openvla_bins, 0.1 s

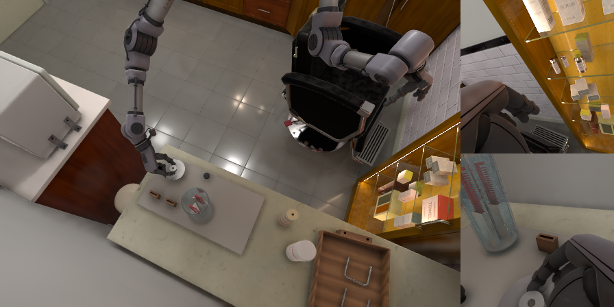R -244 63 1059, 70 30 65, -12 95 -30, 12, tips 13 27 124, 22 64 125, 5 44 65, -12 41 57, -27 38 53. L 555 -173 811, -1 51 86, -96 24 -16, 96, tips 15 12 123, 26 -105 124, 5 -106 125, -16 -106 122, -40 -102 103. Base. Camera 1054, 0 -40 -92

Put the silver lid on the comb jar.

128 128 128 128 128 128 0 128 128 128 128 128 128 128 129 128 128 128 128 128 128 128 128 128 128 128 128 128 255 128 128 128 128 128 128 128 128 128 128 128 128 128 128 128 128 128 128
